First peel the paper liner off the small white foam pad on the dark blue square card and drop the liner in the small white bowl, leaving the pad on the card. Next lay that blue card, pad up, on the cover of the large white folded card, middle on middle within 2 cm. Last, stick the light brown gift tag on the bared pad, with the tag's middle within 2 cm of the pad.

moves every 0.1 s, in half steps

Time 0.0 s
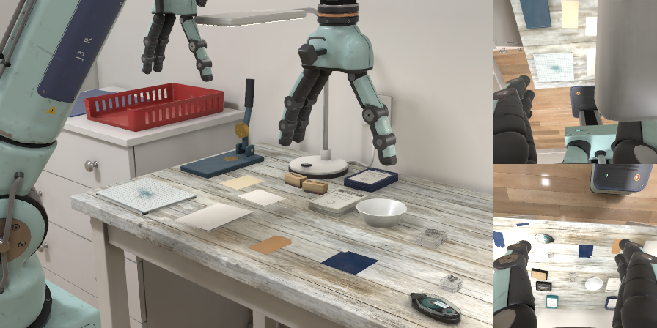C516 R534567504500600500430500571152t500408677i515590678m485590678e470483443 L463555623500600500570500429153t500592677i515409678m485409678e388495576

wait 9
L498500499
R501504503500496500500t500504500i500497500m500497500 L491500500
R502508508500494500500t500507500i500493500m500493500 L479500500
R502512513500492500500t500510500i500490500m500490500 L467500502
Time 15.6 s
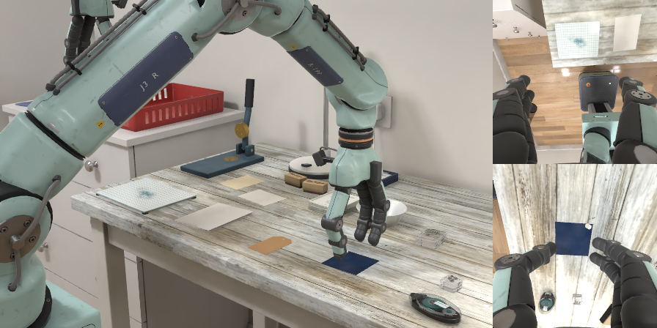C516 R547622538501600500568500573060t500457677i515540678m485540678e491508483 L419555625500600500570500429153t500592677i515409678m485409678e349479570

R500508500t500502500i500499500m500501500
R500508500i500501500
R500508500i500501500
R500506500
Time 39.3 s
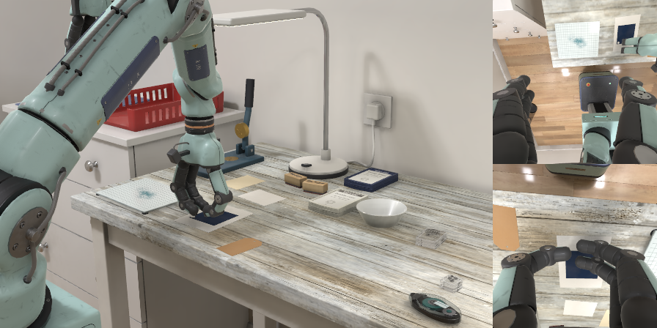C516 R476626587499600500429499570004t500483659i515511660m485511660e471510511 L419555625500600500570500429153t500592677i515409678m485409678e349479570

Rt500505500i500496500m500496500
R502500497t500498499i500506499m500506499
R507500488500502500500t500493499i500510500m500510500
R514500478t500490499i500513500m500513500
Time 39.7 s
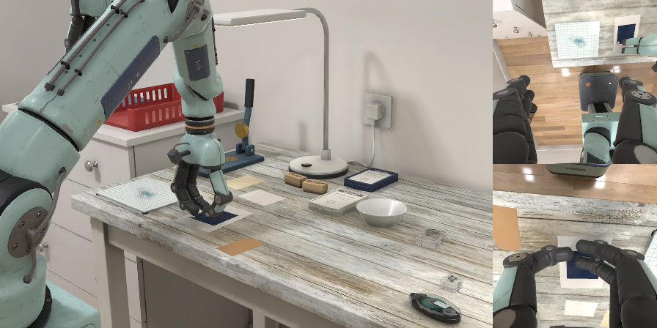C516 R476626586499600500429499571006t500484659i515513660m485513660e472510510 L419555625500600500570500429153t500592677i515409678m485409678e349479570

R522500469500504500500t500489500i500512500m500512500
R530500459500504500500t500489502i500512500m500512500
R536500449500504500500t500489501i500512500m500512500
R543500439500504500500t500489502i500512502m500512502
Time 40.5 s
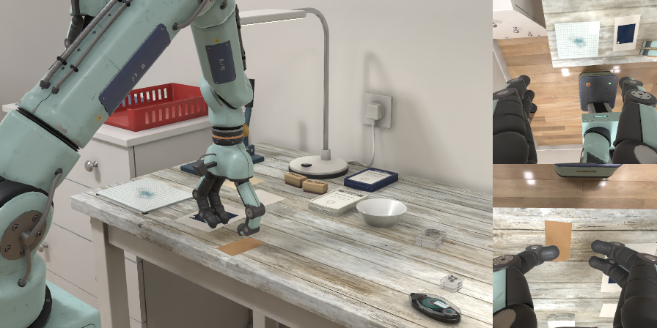C516 R491626565499600501434499575050t500463661i515536663m485536663e479503494 L419555625500600500570500429153t500592677i515409678m485409678e349479570

R527508465498504499500
R515510477497504501500
R508510491500504500500
R502506497
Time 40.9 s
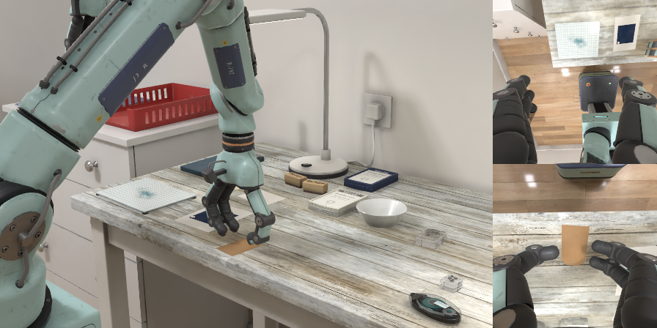C516 R495628559499600501436499577051t500463661i515536663m485536663e481502491 L419555625500600500570500429153t500592677i515409678m485409678e349479570

hold
R500500500
hold
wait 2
R500508500t500501499i500499499m500499499
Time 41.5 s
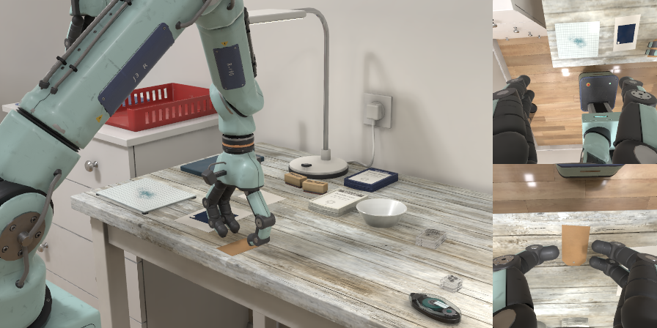C516 R495628559500600501436499577051t500463661i515536663m485536663e481502491 L419555625500600500570500429153t500592677i515409678m485409678e349479570

R500514500
R500516500
R499516502497500501500
R499512502
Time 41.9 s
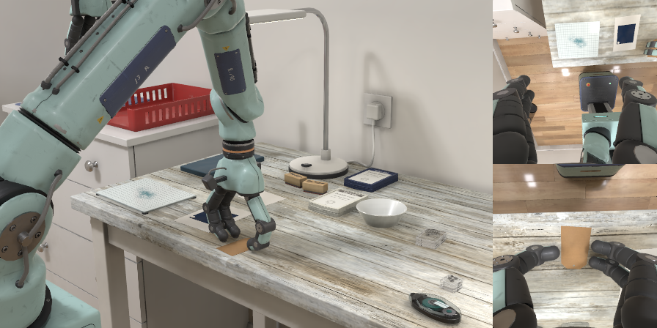C516 R495632559499600500436499577049t500464660i515535662m485535662e482504493 L419555625500600500570500429153t500592677i515409678m485409678e349479570

R501508503
R502506501
hold
Rt500499501
Rt500503499i500497499m500497499
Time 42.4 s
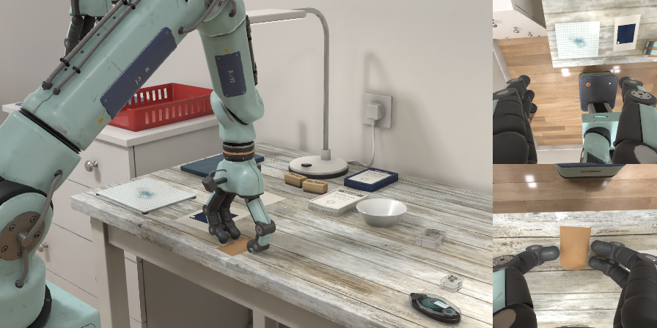C516 R495632560499600500436499577049t500463660i515535661m485535661e482505494 L419555625500600500570500429153t500592677i515409678m485409678e349479570

R501506498t500504499i500495499m500495499
Rt500504499
Ri500495500m500495500
R500504500t500505500i500495500m500495500
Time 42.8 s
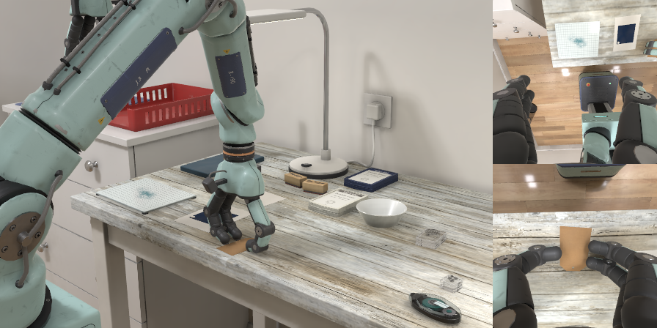C516 R495633560499600500436499577039t500468658i515529660m485529660e482505494 L419555625500600500570500429153t500592677i515409678m485409678e349479570

Rt500506500i500495500m500495500
Rt500505500i500501500m500500501
Rt500504500i500501500m500501500
hold
Rt500504500
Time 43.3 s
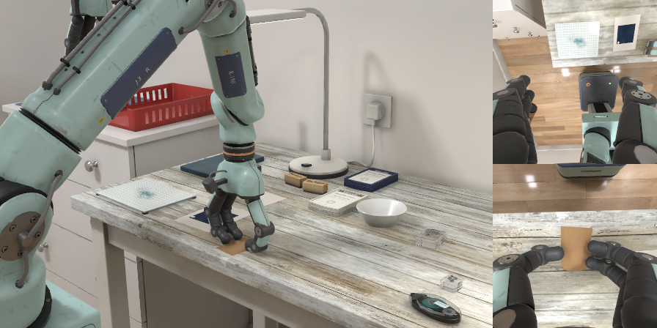C516 R495633559500600500436500577035t500472659i515530660m485530660e482505494 L419555625500600500570500429153t500592677i515409678m485409678e349479570

Rt500504500
hold
R499504502t500504499
hold
hold
hold
Rt500500499
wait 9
R500502500500498500500t500499500
R500500500t500497501i500503501m500503501
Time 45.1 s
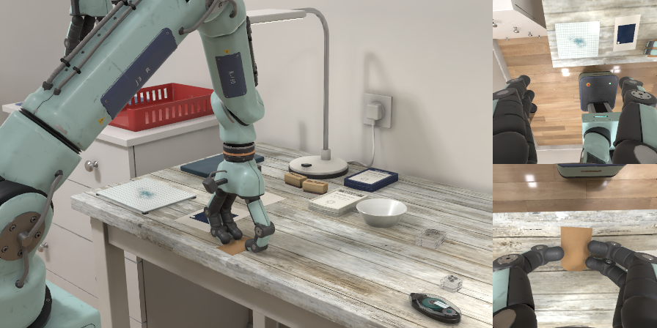C516 R495633560499600500436500577036t500471659i515529660m485529660e482505494 L419555625500600500570500429153t500592677i515409678m485409678e349479570

R500498500t500493501i500506502m500506502
Rt500493501i500507503m500507503
Rt500494501i500506503m500506503
R498500499t500496501i500505502m500505502
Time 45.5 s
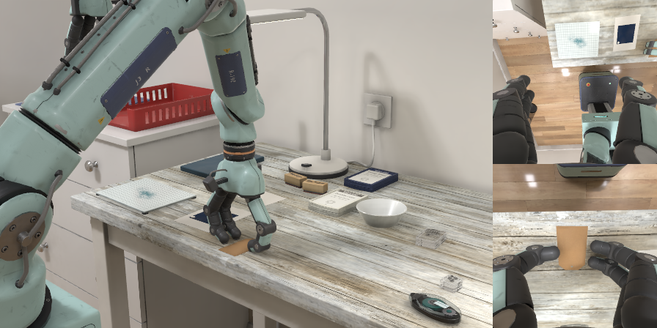C516 R495632560499600500436499576048t500463660i515534662m485534662e482505493 L419555625500600500570500429153t500592677i515409678m485409678e349479570

R497500498t500498502i500505502m500505502
R493500496
R489500491i500504502m500504502
R486500488t500501499i500503501
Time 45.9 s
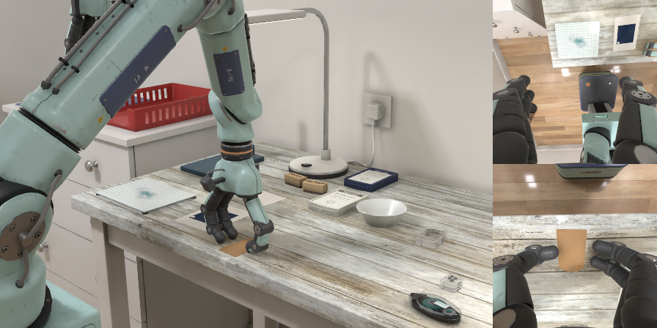C516 R494632558499600500436499577053t500462662i515538663m485538663e482504493 L419555625500600500570500429153t500592677i515409678m485409678e349479570

R485500487t500501500
R485500487i500501500m500501500
R487498490i500499500m500499500
R492498493t500499500i500497499
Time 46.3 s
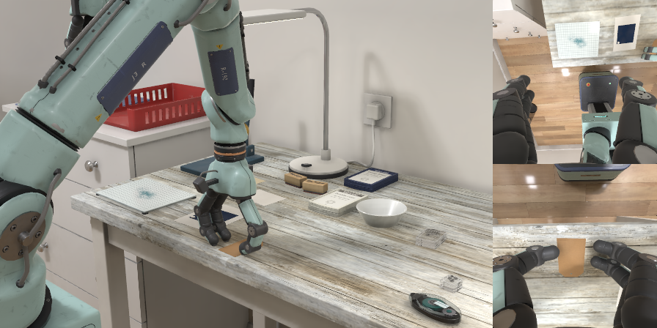C516 R491631556499600500436499576053t500463662i515539664m485539664e480502491 L419555625500600500570500429153t500592677i515409678m485409678e349479570

Rm500498499
R498500499m500498499
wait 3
R503500495502496501500
R506500490503492499500t500501499i500499499m500499499
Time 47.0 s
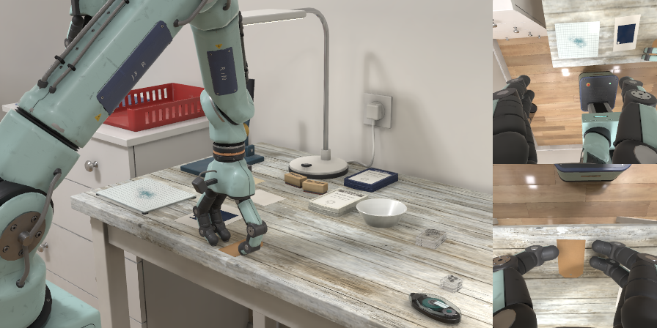C516 R491631556499600500435499576052t500462661i515537663m485537663e480502491 L419555625500600500570500429153t500592677i515409678m485409678e349479570

R505502491501492498500t500500501i500499500m500499500
R501504498500496500500t500501499i500499499m500499499
R500506500
R500506500
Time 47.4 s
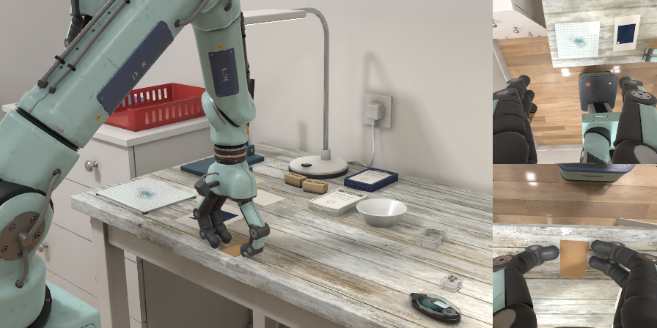C516 R492632555499600501432499573050t500463660i515535662m485535662e481502490 L419555625500600500570500429153t500592677i515409678m485409678e349479570

hold
R500504500
Rt500501499i500499499m500499499
R500504500t500505499i500495499m500495499
hold
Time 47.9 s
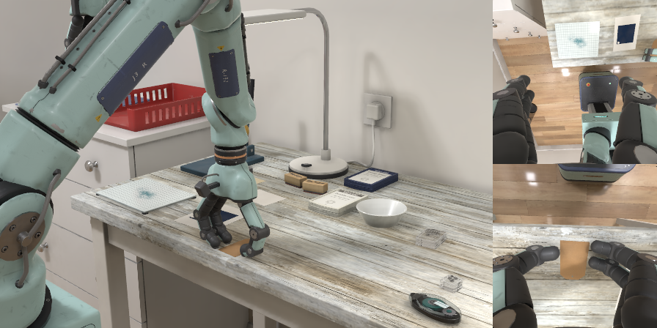C516 R491632555499600501432499573046t500465659i515534661m485534661e481502490 L419555625500600500570500429153t500592677i515409678m485409678e349479570

hold
Rt500502500i500495500m500495500
Rt500502500i500499500m500499500
hold
Ri500500499m500500499
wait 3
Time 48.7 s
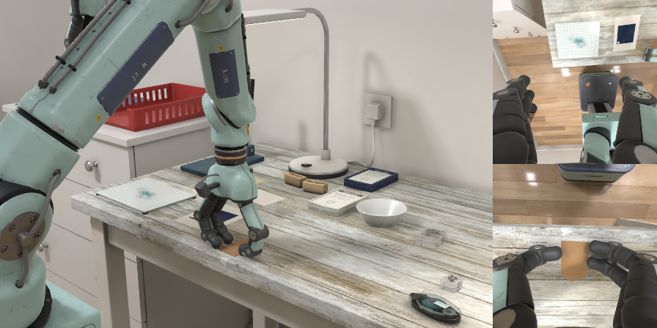C516 R492633555499600501432499573041t500468659i515532660m485532660e481502490 L419555625500600500570500429153t500592677i515409678m485409678e349479570

hold
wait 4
R497500498500498500500
R494500494500494500500
R491500491500490500500
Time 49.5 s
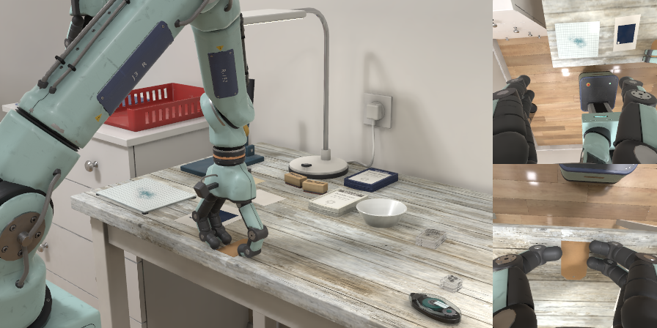C516 R491633554500600501430499571041t500468659i515532660m485532660e481502490 L419555625500600500570500429153t500592677i515409678m485409678e349479570

R489500487500488500500
R486500483500488500500
R484500480500488500500
R482500479500488500500
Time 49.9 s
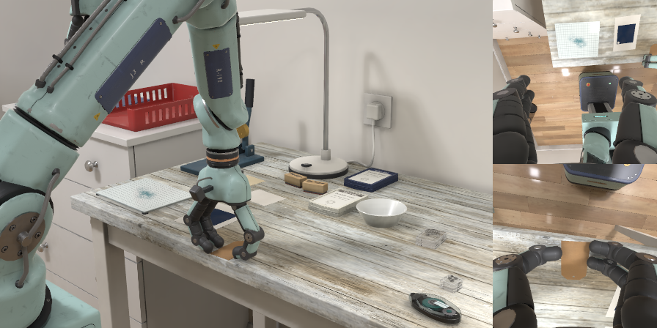C516 R488633550500600501424499565041t500468659i515532660m485532660e480500488 L419555625500600500570500429153t500592677i515409678m485409678e349479570

R482500479500488500500
R484500480500488500500
R484500480499488502500
R486500483499488502500
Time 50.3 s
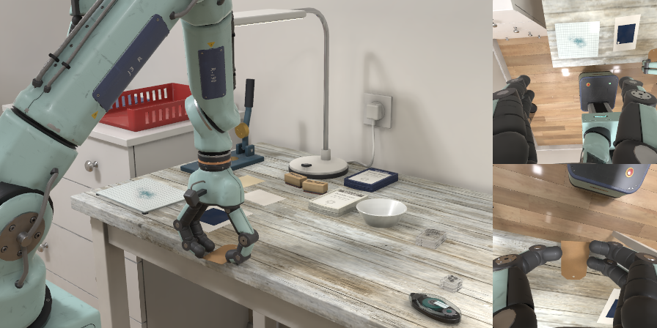C516 R484633546499600500418499558041t500468659i515532660m485532660e480498485 L419555625500600500570500429153t500592677i515409678m485409678e349479570

R488500489500490500500
R491500492500492500500
R494500494
hold
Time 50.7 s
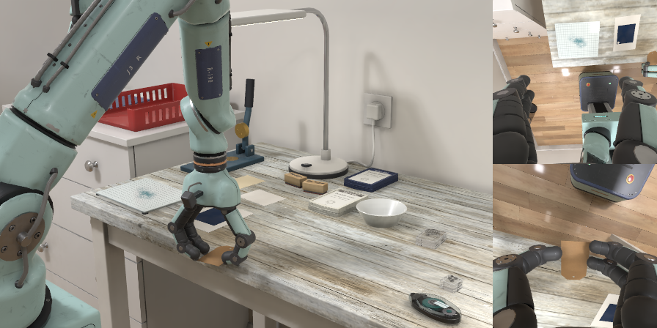C516 R483633544499600500416499554041t500468659i515532660m485532660e479497484 L419555625500600500570500429153t500592677i515409678m485409678e349479570

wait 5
Rt500499500i500499500m500499500
Ri500501500m500501500
hold
Rt500497500i500503500m500503500
Ri500502500m500502500
hold
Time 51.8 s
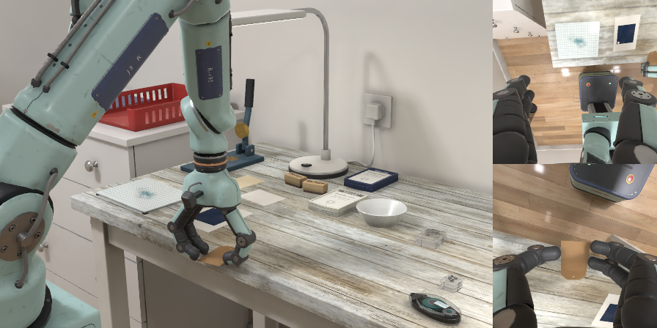C516 R483633544499600500416499554045t500465659i515534660m485534660e479497484 L419555625500600500570500429153t500592677i515409678m485409678e349479570

hold
hold
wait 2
R498502499504500497500
hold
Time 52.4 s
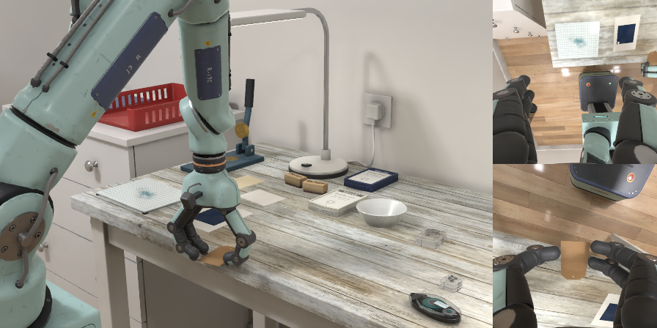C516 R482633544500600502416499554046t500465659i515534660m485534660e479497484 L419555625500600500570500429153t500592677i515409678m485409678e349479570

hold
hold
Rt500501500i500498500m500498500
Rt500504500i500495500m500495500
Ri500495500
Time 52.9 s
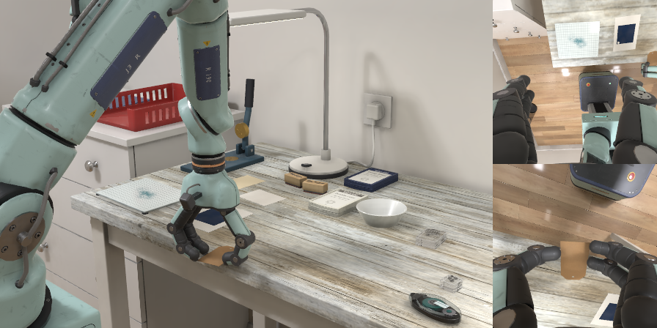C516 R482633544500600502416499554041t500467659i515531660m485531660e479497484 L419555625500600500570500429153t500592677i515409678m485409678e349479570

Ri500495500m500495500
Rt500505500i500495500m500495500
Ri500499500m500499500
Rt500505499m500501500
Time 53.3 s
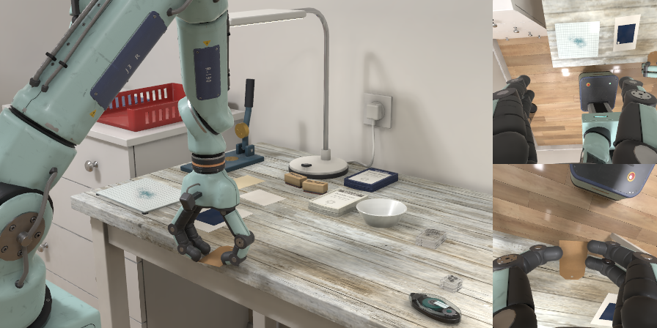C516 R482633544500600502416499554037t500469660i515529661m485529661e479497484 L419555625500600500570500429153t500592677i515409678m485409678e349479570

Rt500505499i500500499
Rt500505499
Rt500505499
hold
Ri500499499
R500502500
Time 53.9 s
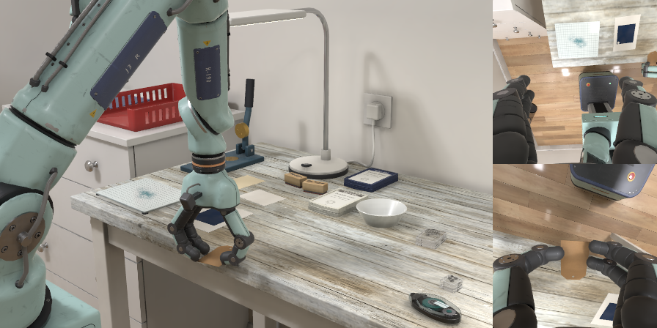C516 R483633544500600502416499554037t500471660i515532661m485531661e479497484 L419555625500600500570500429153t500592677i515409678m485409678e349479570

Rt500504499
Rm500499500
hold
Rt500500498m500499499
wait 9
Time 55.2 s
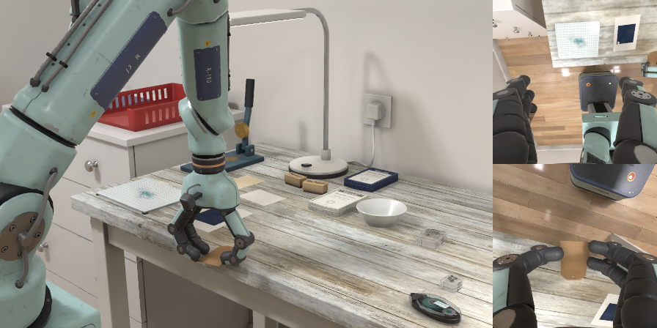C516 R482633544500600502416499554037t500470658i515530660m485531660e479497484 L419555625500600500570500429153t500592677i515409678m485409678e349479570

R500496500
R500492500
R503492504
R506494510
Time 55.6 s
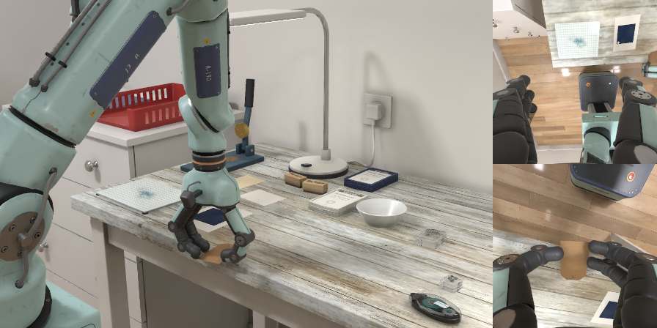C516 R483632545500600502416499554037t500470658i515530660m485531660e479496483 L419555625500600500570500429153t500592677i515409678m485409678e349479570

R509492517
R511488525
R509484533500502500500
R505486544500506500500
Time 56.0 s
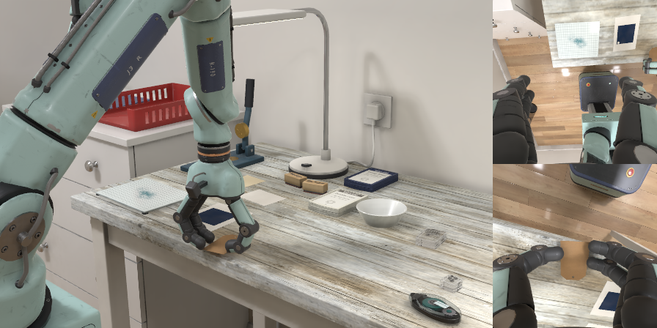C516 R485629551500600502416499555037t500470658i515530660m485531660e479497485 L419555625500600500570500429153t500592677i515409678m485409678e349479570

R496490555500506500500
R487494564500506500500
R479496571500506500500
R474496575500506500500
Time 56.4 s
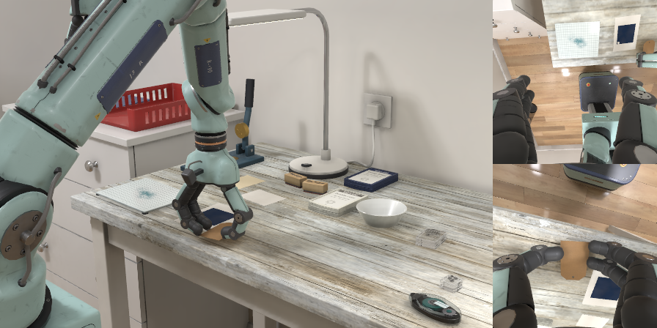C516 R482628564500600501419499559037t500470658i515530660m485531660e478501494 L419555625500600500570500429153t500592677i515409678m485409678e349479570

R473496577500508500500
R473496577500508500500
R474498575500506500500
R471498573500506500500
